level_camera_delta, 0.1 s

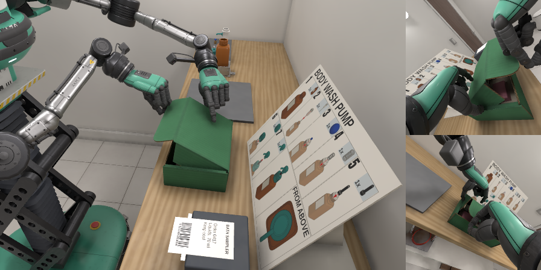R -97 429 708, 27 96 -4, 96 -27 -12, 0, tips 14 38 124, 18 49 125, 6 44 68, -10 42 61, -22 41 55. L 39 439 705, 13 91 -38, -16 40 90, 47, tips 13 -5 124, 15 -89 125, 6 -44 75, -10 -40 66, -21 -39 59. Base. Camera 535, 2 59 81, 100 -4 0

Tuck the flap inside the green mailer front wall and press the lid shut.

R519521498499500492500t500505499i500501500m500500500r500500500l500500500 L500505500499500501504t505504500i500501500m500500500r500500500l501500499 B500500500
